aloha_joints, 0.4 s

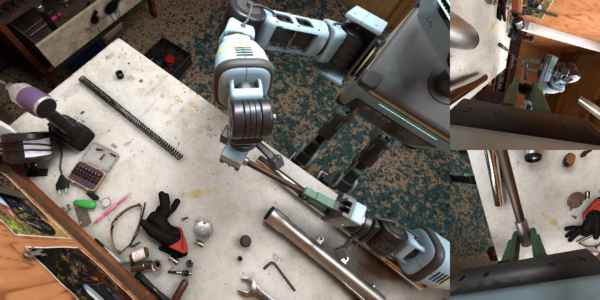R joints 146 47 -95 89 -75 104 -57, 536 -300 162, 1 -3 -100, 99 17 0, 22. L joints 107 29 -81 108 -51 4 40, 503 -109 152, 17 -98 5, -1 5 100, 25. Torso joints 358. Camera 742 -214 779, -31 -18 -94, -61 79 5
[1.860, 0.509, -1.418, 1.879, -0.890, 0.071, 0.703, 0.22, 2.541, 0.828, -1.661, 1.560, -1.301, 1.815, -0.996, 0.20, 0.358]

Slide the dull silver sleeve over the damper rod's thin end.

[1.855, 0.508, -1.411, 1.880, -0.891, 0.070, 0.700, 0.00, 2.556, 0.697, -1.669, 1.624, -1.237, 1.759, -0.806, 0.01, 0.357]
